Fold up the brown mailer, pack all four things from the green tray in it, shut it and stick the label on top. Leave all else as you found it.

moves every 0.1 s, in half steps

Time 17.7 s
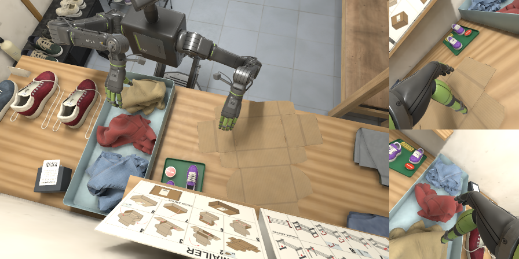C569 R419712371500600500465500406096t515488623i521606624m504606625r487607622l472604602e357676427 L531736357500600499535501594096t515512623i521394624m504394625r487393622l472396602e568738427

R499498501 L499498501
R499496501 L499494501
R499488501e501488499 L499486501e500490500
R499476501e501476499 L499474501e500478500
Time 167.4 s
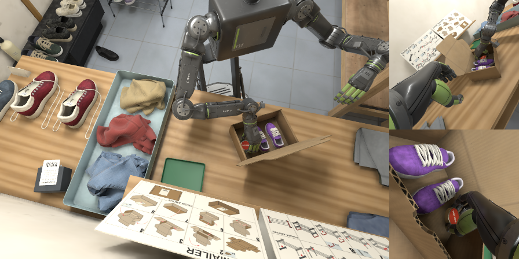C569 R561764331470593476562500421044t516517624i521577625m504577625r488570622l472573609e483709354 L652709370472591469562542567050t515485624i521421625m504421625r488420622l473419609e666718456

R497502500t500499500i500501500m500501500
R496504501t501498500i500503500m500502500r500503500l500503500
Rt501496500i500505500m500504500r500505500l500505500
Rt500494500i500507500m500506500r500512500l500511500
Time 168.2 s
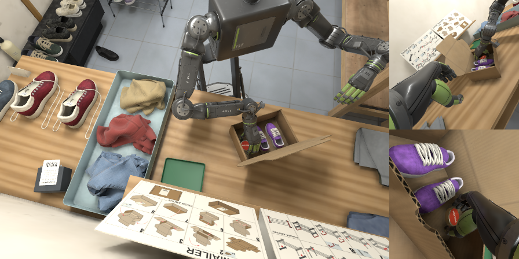C569 R561764330471593476562499421059t516510624i520585626m504583625r488584622l472586610e483709354 L652709370472591469562542567050t515485624i521421625m504421625r488420622l473419609e666718456

hold
Ri501504500
hold
R497500500
R497494500
R497478503i501502500
R497456503i500498500
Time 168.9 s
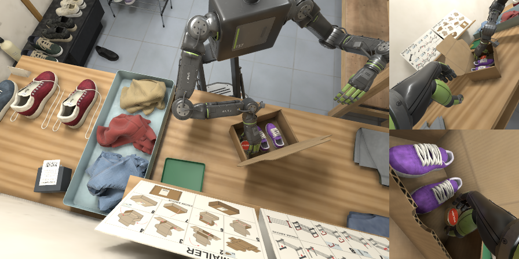C569 R561762330471593476562500421061t515510624i521588626m504583625r488584622l472586610e483708354 L652709369472591469562542567050t515485624i521421625m504421625r488420621l473419609e666718456

R497430503i500496500
R497408503i500496500
R490402501e497454479
R473416497499496501500
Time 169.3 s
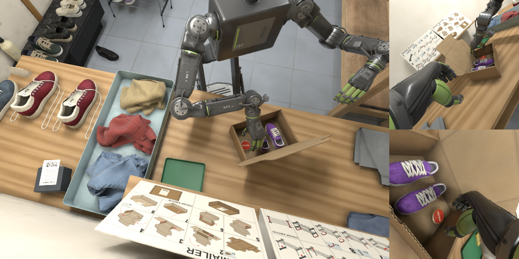C569 R560745330471593476562499421059t515510624i521584626m504583625r488584622l472586610e482701350 L652709370472591469562542567050t515485624i521421625m504421625r488420621l473419609e666718456

R444444488496490504500
R413476481493482507500
R397494474490480506500
R393500469488478508500e384462550
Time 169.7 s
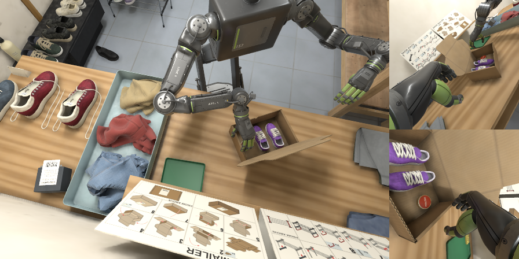C569 R544737326470590468570498429059t515510624i521584626m504583625r488584622l472586610e464694354 L652709370472591469562542567050t515485624i521421625m504421625r488420621l473419609e666718456

R398500460488476508500
R405498447488476508500
R410500441488478508500
R412500437487478506500
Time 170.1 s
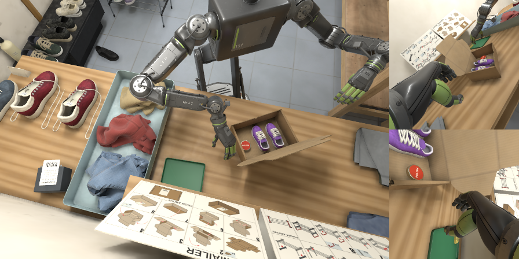C569 R525737316471586457581497441059t515510624i521584626m504583625r488584622l472586610e443686367 L652709370472591469562542567050t515485624i521421625m504421625r488420621l473419609e666718456

R413500432488478505500
R419500430490478506500
R422498424490478506500
R428498422490478506500
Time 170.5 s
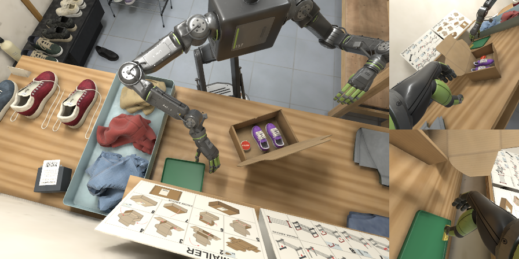C569 R505738298476580445590498457059t515510624i521584626m504583625r488584622l472586610e434680376 L652709370472591469562541567050t515485624i521421625m504421625r488420621l473419609e666718456

R434498419488478505500
R440500420488480505500e505486490
R449498425490482506500e514482477
R459496432491484505500e519488473
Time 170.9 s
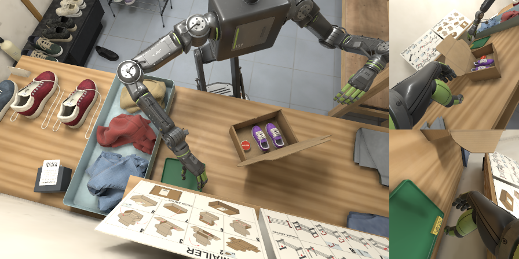C569 R492738281481575436596499471059t515510624i521584626m504583625r488584622l472586610e435677374 L652709369472591469562541567050t515485624i521421625m504421625r488420621l473419609e666718456

R468496446493488504500
R485498474494494502500
hold
R500496503
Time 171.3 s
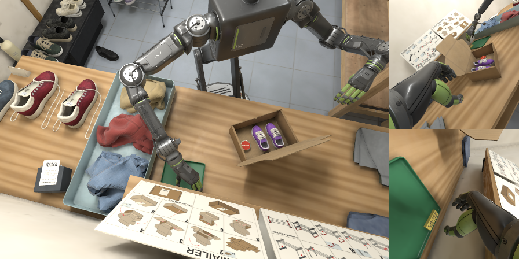C569 R488738273484572432597500477059t515510624i521584626m504583625r488584622l472586610e437677372 L652709369472591469562541567050t515485624i521421625m504421625r488420622l473419609e666718456

hold
R500498503
hold
hold
R500500503
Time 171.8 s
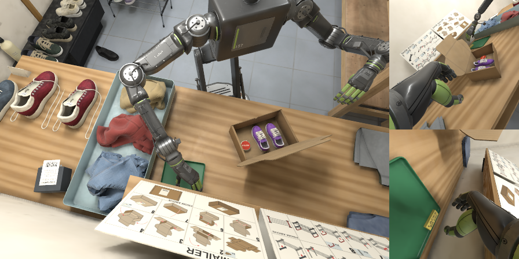C569 R488738273484572432597500477059t515510624i521584626m504583625r488584622l472586610e437677372 L652709369472591469562541567050t515485624i521421625m504421625r488420622l473419609e666718456

hold
hold
R498506494500496500500t500498500i500502500m500503500r500503500l500502500
R495516486500492500500t500486500i500514500m500514500r500514500l501510497
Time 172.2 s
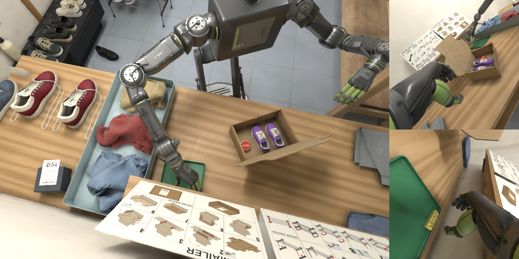C569 R488739272484572432597500478059t515510624i521584626m504584625r488585622l472587610e437677371 L652709370472591469562541567050t515485624i521421625m504421625r488420621l473419609e666718456

R494524478500490500500m500514500
R493526477500490500500l500509497
R492530475500492500500
R493530474499494501500r500501500
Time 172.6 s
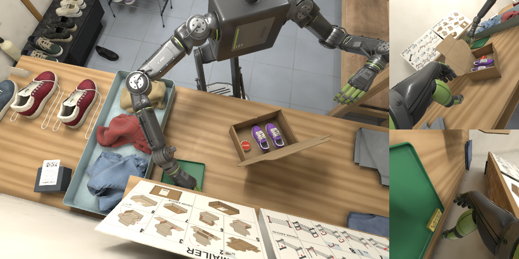C569 R486746266489572432599500485087t515496624i521598626m504598625r488598622l473597606e441684368 L652709369472591469562541567050t515485624i521421625m504421625r488420621l473419609e666718456

R493534471
R492536473
R492538473
R493536474
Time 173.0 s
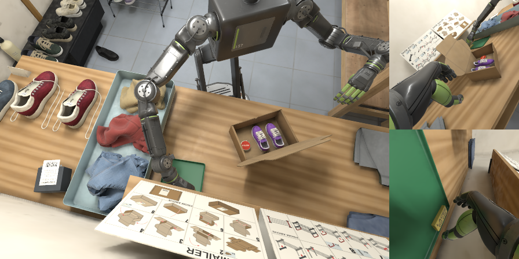C569 R485755260490572431599500486087t515496624i521598626m504598625r488598622l473597606e449692364 L652709369472591469562541567050t515485624i521421625m504421625r488420621l473419609e666718456

R494532478
R495526483
R497522484
R497518487
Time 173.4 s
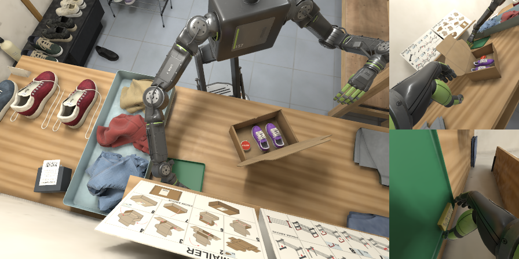C569 R484761256490572431599500486087t515496624i521598626m504598625r488598622l473597606e456698360 L652709369472591469562541567050t515485624i521421625m504421625r488420622l473419609e666718456

R496516490
R498512494
R500506497
hold
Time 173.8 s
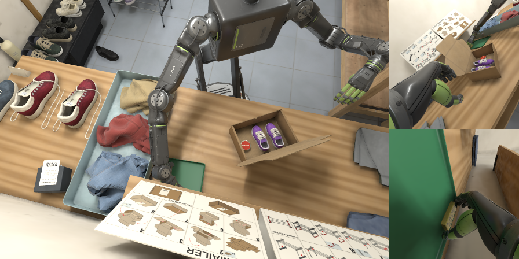C569 R483764254490572431599500486087t515496624i521598626m504598625r488598622l473597606e461700358 L652709369472591469562541567050t515485624i521421625m504421625r488420621l473419609e666718456

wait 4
R499496501
hold
hold
hold
R500500503
R500502503
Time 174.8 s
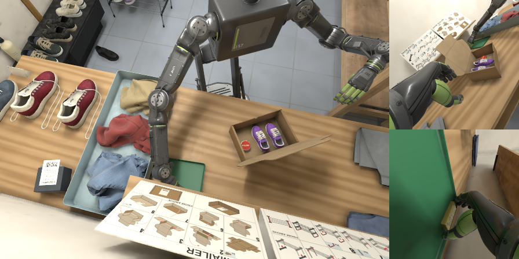C569 R483764254490572431599501486087t515496624i521598626m504598625r488598622l473597606e461700358 L652709369472591469562541567050t515485624i521421625m504421625r488420621l473419609e666718456

hold
hold
hold
R499500501
R499502501
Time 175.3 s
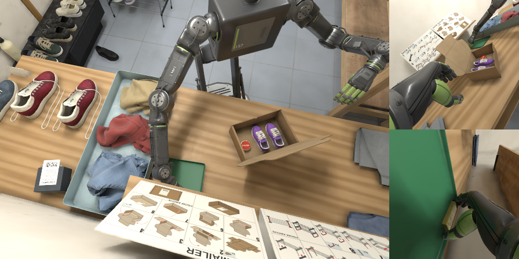C569 R483765254490572431599501486087t515496624i521598626m504598625r488598622l473597606e462700358 L652709370472591469562541567050t515485624i521421625m504421625r488420622l473419609e666718456

R501502501
hold
hold
Rt500507500i500495500m500494500r500495500l500494502
Rt500513500i500489500m500488500r500489500l500488503
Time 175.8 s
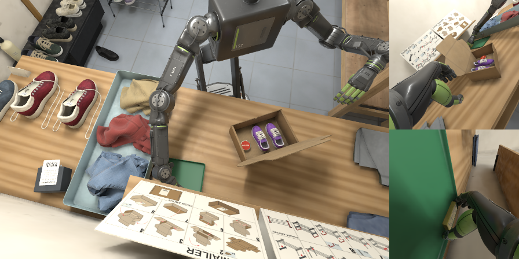C569 R483765254490572431599500486085t515497624i521597625m504597625r488597622l473595607e462701358 L652709370472591469562541567050t515485624i521421625m504421625r488420621l473419609e666718456

R499498501500500500500t500512500i500488500m500488500r500489500l500488502
Rt500512500i501488500m500488500r500489500l499492500
Rt500503500i501500500m500501500r500497500l499503499
Rt500508501i500498501m500502500
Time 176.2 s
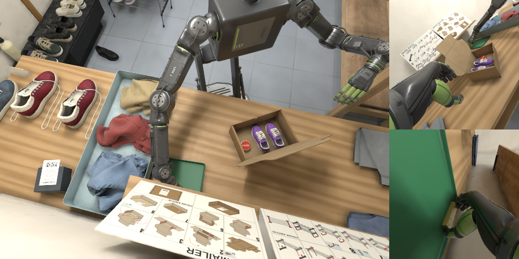C569 R483765254490572431599500486068t515504624i521590625m503586626r488584622l472583610e462701358 L652709370472591469562541567050t515485624i521421625m504421625r488420621l473419609e666718456

Rt500511500i500497500
Rt501509500i500495500m501500499
Ri500493501m501498500r500499500l500499500
Ri500492501m501497500
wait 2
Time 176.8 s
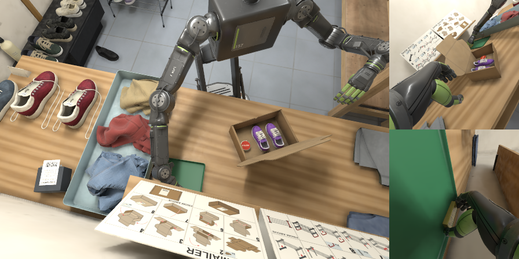C569 R483765254490572431599500486068t515506624i521592626m504588625r488584622l472586610e462701358 L652709370472591469562541567050t515485624i521421625m504421625r488420621l473419609e666718456

R500494503
R500486503
R499476508e476480503
R502466514
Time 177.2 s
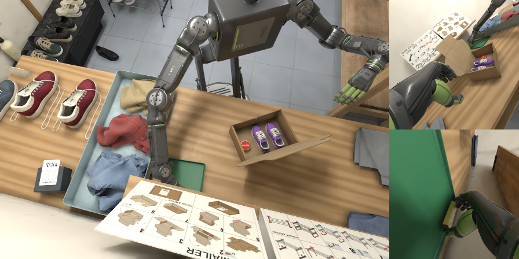C569 R483762255490572431599500486068t515506624i521592626m504587625r488584622l472586610e459699359 L652709369472591469562541567050t515485624i521421625m504421625r488420621l473419609e666718456

R504460526
R508456533
R509448540
R510440542
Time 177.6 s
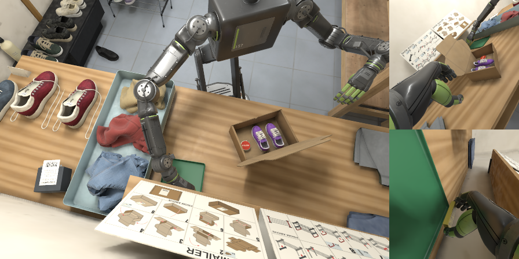C569 R485753261490572431599500485068t515506624i521592626m504587625r488584622l472586610e448691364 L652709370472591469562541567050t515485624i521421625m504421625r488420621l473419609e666718457

R509432546
R511430552
R520446565
R531464574501504499500e462448536
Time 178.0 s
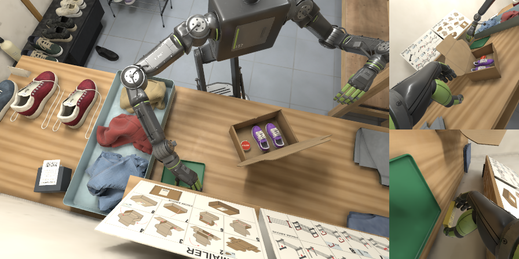C569 R488739274489571431599501485068t515506624i521592626m504587625r488584622l472586610e438680371 L652709370472591469562541567050t515485624i521421625m504421625r488420621l473419609e666718456

R536484567503506500500e477462523
R536494556501508499500
R535500549503510497500
R534500547503512497500
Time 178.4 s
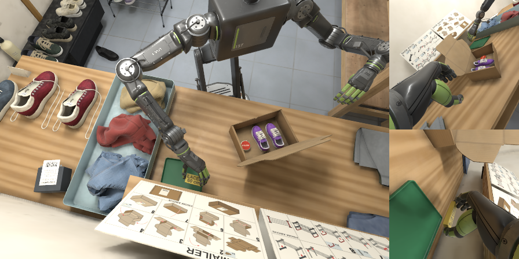C569 R495738285486572432598500480068t515506624i521592626m504587625r488584622l472586610e434675376 L652709370472591469562541567050t515485624i521421625m504421625r488420622l473419609e666718456

R545500554503514500500
R553498560503518500500
R561496563501522499500
R569496569501526499500
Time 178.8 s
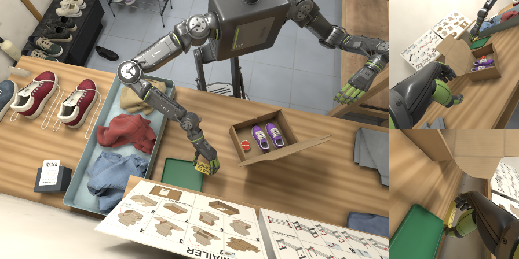C569 R508738299476574437594500465068t515506624i521592626m504587625r488584622l472586610e434679376 L652709370472591469562541567050t515485624i521421625m504421625r488420622l473419609e666718456

R576498571503528497500t502508500i498493500m501500500
R581498570503528497500
R581498567501528499500
R584498567503528500500
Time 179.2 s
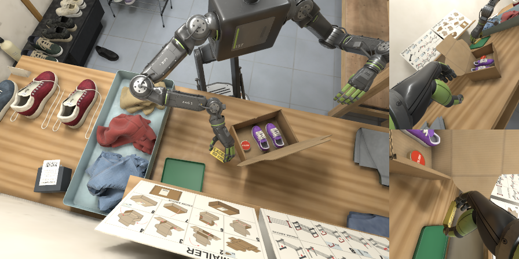C569 R526738314465575444584499446068t517506624i520592625m505587625r488584622l472586610e444688366 L652709369472591469562541567050t515485624i521421625m504421625r488420621l473419609e666718456

R585498563504528499500e603548433
R587498556504526499500e619544438
R592500550503526500500e632546447
R595500541503524500500e641542460
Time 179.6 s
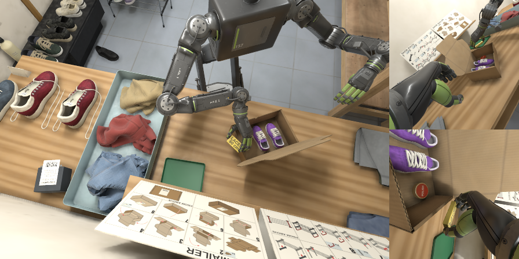C569 R543738325457577452574499432068t517506624i520592625m505587625r488584622l472586610e469698353 L652709370472591469562541567050t515485624i521421625m504421625r488420621l473419609e666718456

R593498533503522500500t499508500i500493500e636532473
R581496525501520499500e618522486
R557498519501514499500
R524498509
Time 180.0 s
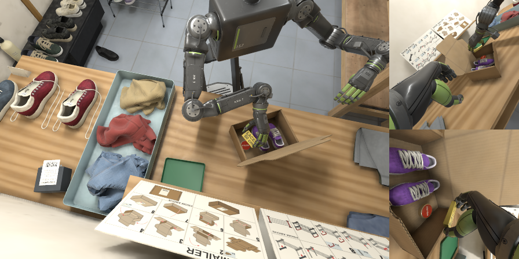C569 R561738331451578461563500422068t515506624i521592625m505587625r488584622l472586610e494704350 L652709370472591469562542567050t515485624i521421625m504421625r488420621l473419609e666718456

hold
hold
hold
hold
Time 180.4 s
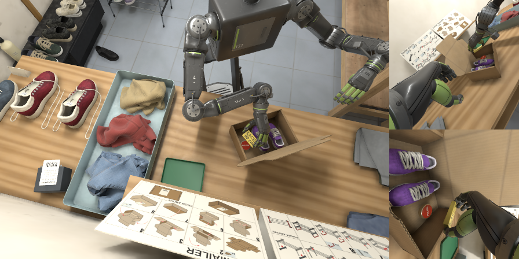C569 R561738331451578461563500422068t515506624i521592625m505587625r488584622l472586610e495704350 L652709370472591469562541567050t515485624i521421625m504421625r488420622l473419609e666718456

hold
R497500500
hold
hold
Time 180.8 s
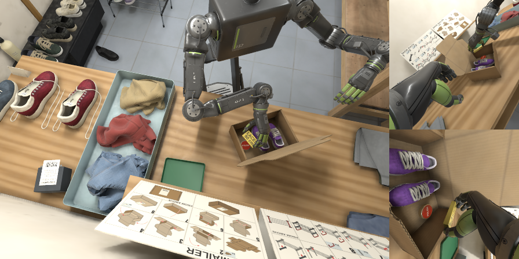C569 R561738331451578460563500422068t515506624i521592625m505587625r488584622l472586610e494704350 L652709370472591469562542567050t515485624i521421625m504421625r488420621l473419609e666718456

hold
Rt502508500m499500500
R499502501
R496518501
R493536501
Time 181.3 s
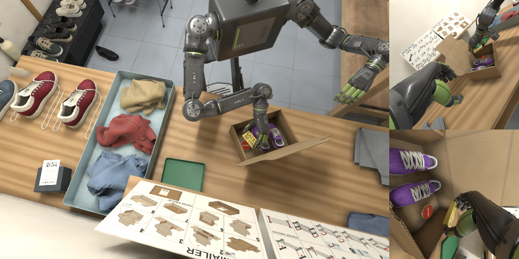C569 R561740331451578461563500422068t517506624i521592625m504587625r488584622l472586610e494705350 L652709370472591469562542567050t515485624i521421625m504421625r488420621l473419609e666718456

R493546501
R496552501
R499552501t499508500
R499548501
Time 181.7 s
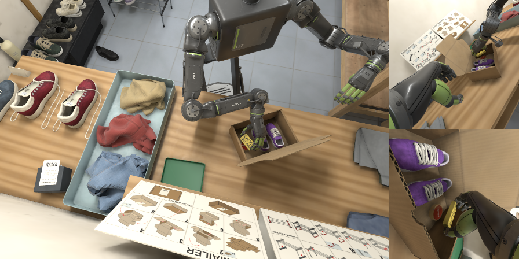C569 R560751331451578461563500422068t516506624i521592625m504587625r488584622l472586610e493709353 L652709370472591469562542567050t515485624i521421625m504421625r488420622l473419609e666718456

R499536501e501508507
R499522501
R497514500
R496512501
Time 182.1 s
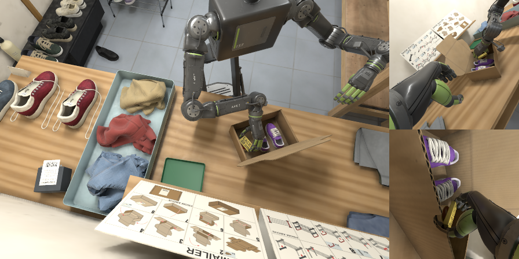C569 R560757331451578460563500423068t515507624i521592625m504587625r488584622l472586610e493711354 L652709370472591469562542567050t515485624i521421625m504421625r488420621l473419609e666718456

R496506501
R499502501
hold
hold
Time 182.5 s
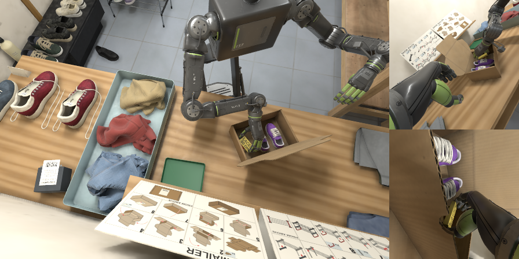C569 R560759331451578460563500423068t515507624i521592625m504587625r488584622l472586610e492712354 L652709370472591469562542567050t515485624i521421625m504421625r488420621l473419609e666718456

R497500503
R497504503
hold
hold
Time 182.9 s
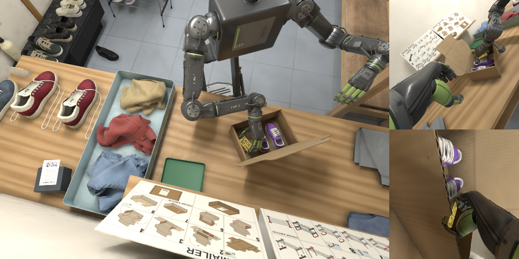C569 R560759331451578460563500423068t515507624i521592625m503587625r488584622l472586610e492712355 L652709370472591469562542567050t515485624i521421625m504421625r488420621l473419609e666718456

R497500500
hold
Rt501506500i499495500 L494500500
Rt500502500i500498500 L476510491503506495500
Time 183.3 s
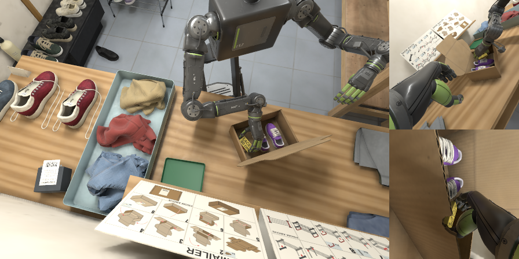C569 R560759331451578460563500423068t515507624i521592625m503587625r488584622l472586610e492712355 L652709370472591469562542567050t515485624i521421625m504421625r488420621l473419609e666718456

Rt500499500i500501500m500501500r500501500l500501500 L453522483508512491500
Rt500497500i500503500m500504500r500504500 L436532473508516488500
R497498500t500495500i500505500m500506500r500506500l500503500 L427538469509520486500
R499494501t500493500i500505500m500508500r500510500l501506498 L421540468511520485500
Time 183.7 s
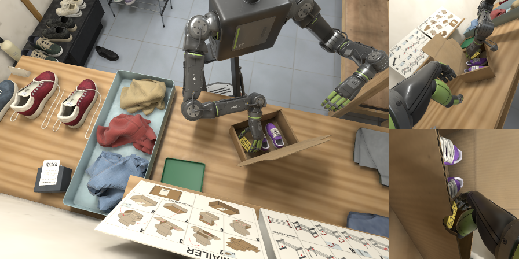C569 R560759331451578460563500423074t515503624i521595625m503590625r488588622l472588609e492712355 L640717364477595478572532561050t515485624i521421625m504421625r488420621l473419609e666718449

R499486501t500495500i500500501m501505500l500507498 L422538470511520485500
R497468503m501502500l500506498 L424538468510520484500
R497448503i500497500 L425538467508520485500
R499422501 L424538468509520486500
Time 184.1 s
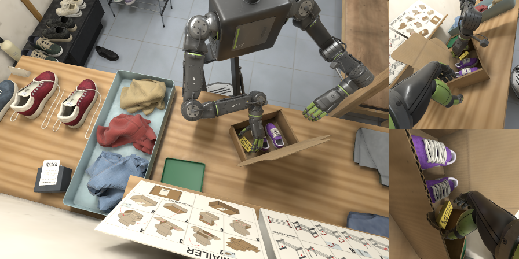C569 R560753331451578460563500423082t515498624i521595626m504595625r488595622l472595607e492710353 L624726358486598489584518551050t515485624i521421625m504421625r488420622l473419609e662719436

R499404501e509460476 L424536468511520485500
R499406501e511458477 L431532470509518486500
R497422503e512466484 L443526475506514489500
R498452504 L467514487503508495500
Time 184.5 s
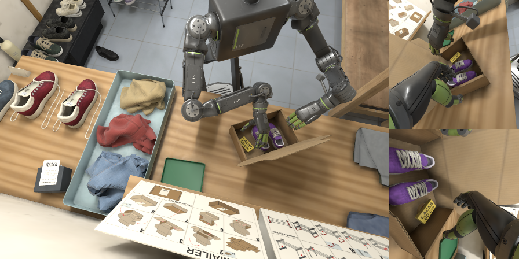C569 R560736331451578460563500422081t515498624i521595625m504595625r488595622l472596607e494702349 L611733352494600497591507541050t515485624i521421625m504421625r488420621l473419609e655720422

R500482503
hold
hold
R477480486500502497500t500506500i500493500m500494500r500495500l500495502 L500518500500502497500t500495500i500505500m500505500r500505500l500506500
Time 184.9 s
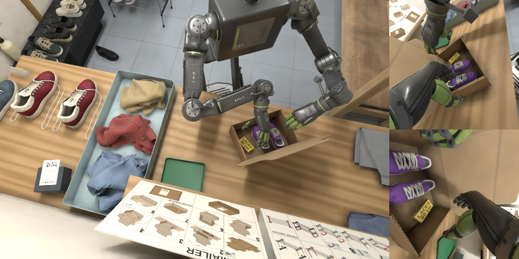C569 R560732331451578461563500422081t515498624i521595625m504595625r488595622l472596607e495701349 L609734351495600498592505539049t515485624i521421625m504421625r488420622l473419609e655720421

R452460467505504493500t500512500i500487500m500488500r500489500l500489502 L499540499
R442442453506506489500t500512500i500487500m500488500r500489500l500489502 L497550497502502496500t499495500i500505500r500505500l500506500
R441430445508508485500t500511500i500487500m500488500r500489500l500487500 L497550497502502496500t499496500i500505500m500504500r500505500l500506500
R448420442511510482500t500511500i500488500m500488500r500488500l500488500 L497548497502504496500t500496500i500505500m500504500r500505500l500506500
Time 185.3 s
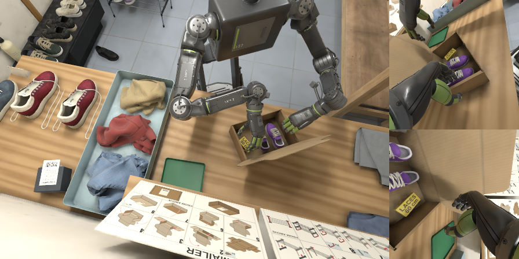C569 R551724323454582465560500420058t515510624i521582625m504583625r488585622l472584609e482696348 L609743350498600499593503538039t515480624i521426625m504426625r488426622l473425609e653723423

R460414439512512481500t500510500i500488500m500488500r500488500l500488500e459454496 L497546497502504496500t500496500i500505500m500504500r500505500l500505500
R474410437514514480500t500510500i500489500m500488500r500488500l500494500 L499528499t500496500i500505500m500504500r500505500l500505500
R485408438515514478500t500510500i500496500m500495500r500494500l500495500 Lt500496500i500505500m500504500r500505500l500505500
R505408439516514475500t500505500i500497500m500495500r500494500l500496500 Lt500495500i500505500m500504500r500505500l500505500
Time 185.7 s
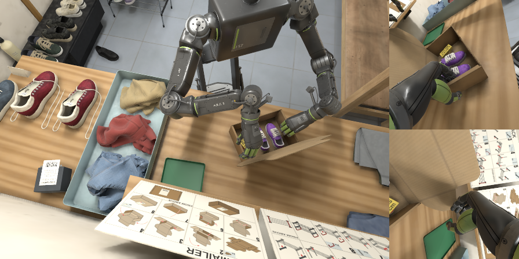C569 R543703308466592480551500414029t515523625i521567625m504568625r488569622l472571609e477686347 L608751349500600500593500536028t515475625i521433625m504432625r488433622l472433609e652724423

R525410443514516474500t500504500 Lt500495500i500505500m500504500r500505500l500505500
R547420453516516475500m500499500 Lt500495500i500505500m500504500r500505500l500504500
R567428464516516475500t501508498i500495499m500498499 Lt500495500i500505500m500504500r500505500l500504500
R584442474514514477500t501503499i500499500m500499500 Lt500495500i500505500m500504500r500505500l500505500
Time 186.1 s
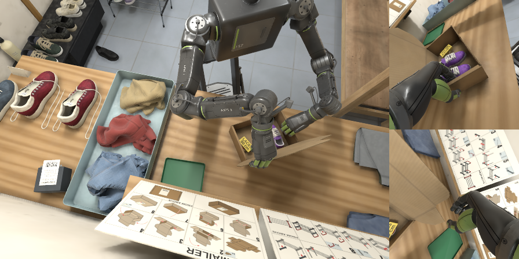C569 R553686297483598496540503409022t515528624i521565625m504566625r488566622l472568609e490677343 L608751349500600500593500536016t515469625i521440625m504437625r488439622l472439609e652724423

R592454480514512480500t500500501m500500501 Lt500495500i500505500m500504500r500505500
R592466486511510482500t500497501m500501501 Lt500495500i500501500m500504500r500500499l500505500
R581476492505510485500e562464504 Lt500495500i500499500m500504500r500498500l500505500e497500497
R545506503498506489500e514488501 Lt500500499m500504500l501500500
